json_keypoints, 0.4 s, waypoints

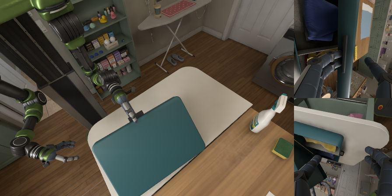R 397 -118 163, 20 69 -70, -94 -6 -32, 100, tips 0 -59 146, 12 57 147, -12 58 147. L 524 233 300, 70 -2 -71, 71 -14 70, 50, tips 0 59 146, 12 -9 147, -12 -7 147. Base. Camera 872 154 895, -53 27 -81, 60 79 -13
{"right": {"points": [373.4, -200.7, 247.2, 453.6, -114.7, 182.8, 340.7, -121.6, 144.0], "thumb": [0.0, -59.1, 145.7], "index": [11.5, 57.3, 146.9], "middle": [-11.5, 57.6, 146.9]}, "left": {"points": [440.1, 235.2, 385.6, 548.8, 228.5, 324.3, 499.5, 238.0, 275.6], "thumb": [0.0, 58.9, 145.6], "index": [11.5, -9.0, 146.6], "middle": [-11.5, -7.4, 146.6]}, "base": [0.0, 0.0, 0.000]}

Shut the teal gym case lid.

{"right": {"points": [373.5, -200.5, 247.2, 453.7, -114.5, 182.8, 340.8, -121.5, 144.0], "thumb": [0.0, -59.6, 145.5], "index": [11.5, 57.7, 146.8], "middle": [-11.5, 57.6, 146.8]}, "left": {"points": [432.6, 234.2, 376.8, 541.2, 228.4, 315.3, 492.2, 237.5, 267.1], "thumb": [0.0, 58.8, 145.6], "index": [11.5, -8.6, 146.5], "middle": [-11.5, -7.8, 146.4]}, "base": [0.0, -0.7, 0.000]}
